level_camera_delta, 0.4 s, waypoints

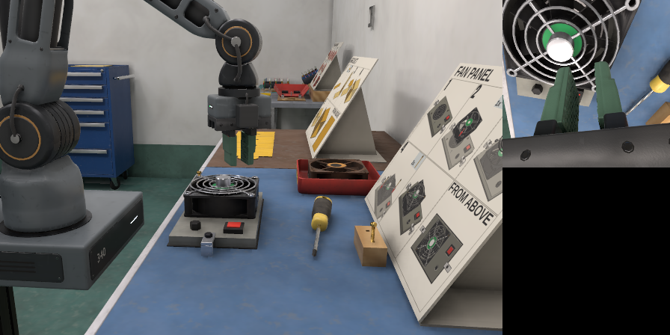R -20 179 770, -1 100 0, 94 1 35, 19. Base. Camera 288, 0 25 97, 100 -1 0

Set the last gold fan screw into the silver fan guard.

R617503390499521500500
